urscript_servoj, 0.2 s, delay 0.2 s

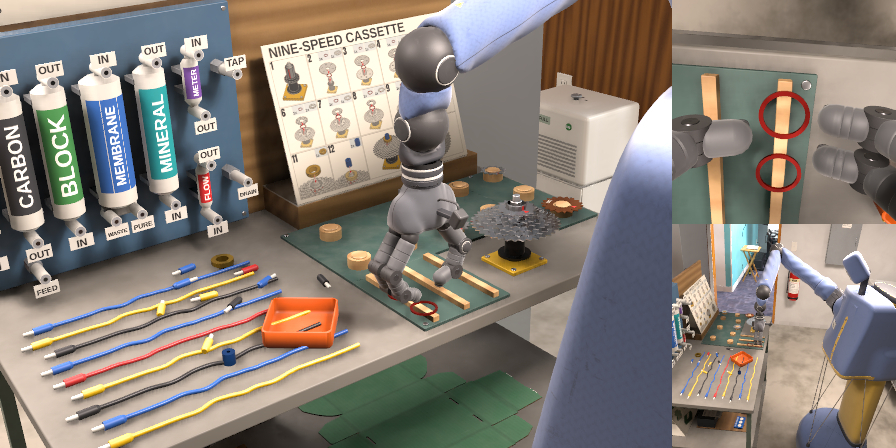R joints 124 46 -128 130 -66 9 91, 582 -254 869, -1 0 -100, 21 98 0, 41, tips 0 -32 158, 15 31 160, -15 31 160. Torso joints 583. Camera -172 675 1521, 65 -64 -41, -72 -69 -5
servoj([2.1565, 0.7942, -2.2418, 2.2776, -1.1452, 0.1608, 1.5876])
rq_move(187)
set_thumb([0.000, -0.032, 0.158])
set_index([0.015, 0.031, 0.160])
set_middle([-0.015, 0.031, 0.160])
set_torso([0.583])

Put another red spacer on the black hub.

servoj([2.0689, 0.8117, -2.1961, 2.2689, -1.1717, 0.1034, 1.5779])
set_index([0.015, 0.031, 0.159])
set_middle([-0.015, 0.031, 0.159])
